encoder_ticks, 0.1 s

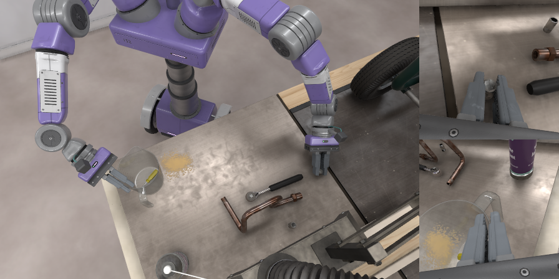R joints -15 80 -12 45 59 52 80, 644 143 143, 16 80 -57, 97 -23 -5, 7. L joints 50 60 -35 83 124 57 37, 364 687 24, 78 30 -55, 36 -93 0, 16. Torso joints 324. Camera 717 411 830, -38 -13 -91, -34 94 0
1879,2955,1907,2565,2718,2637,2960,7,2621,2726,1652,2988,3455,2696,2467,16,324

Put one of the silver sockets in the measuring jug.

1880,2955,1907,2564,2718,2638,2960,0,2579,2657,1648,3073,3455,2686,2445,9,324
